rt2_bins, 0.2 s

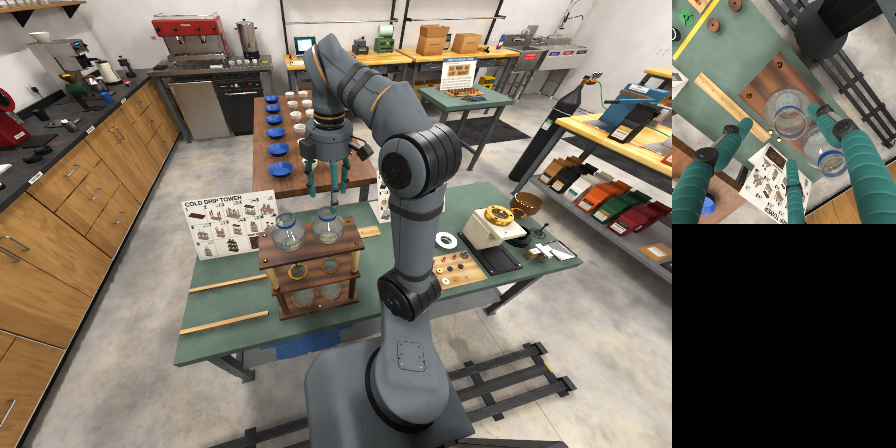R 479 59 556, 1 1 -100, -100 1 -1, 84. Base. Camera 17 151 952, 66 -16 -73, -23 -97 0

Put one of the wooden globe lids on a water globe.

0 140 102 112 128 128 128 88 128 128 128
